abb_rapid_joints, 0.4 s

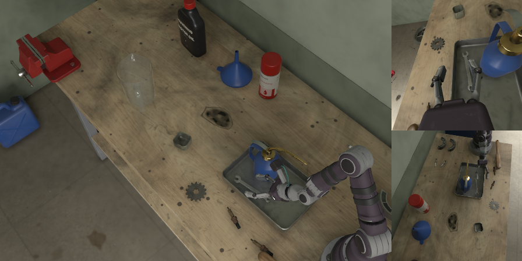R joints -20 41 28 135 -4 -41 152, 199 262 91, 40 68 -61, 87 -50 1, 50. Camera -372 310 1278, 53 10 -84, 8 -99 -6
MoveAbsJ [-19.7,41.3,27.9,134.8,-3.6,-41.2,151.9], vmax, fine, tool0;
g_MoveTo 50.2;

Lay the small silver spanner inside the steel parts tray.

MoveAbsJ [-24.7,24.1,34.3,136.7,2.3,-22.2,163.7], vmax, fine, tool0;
g_MoveTo 79.7;
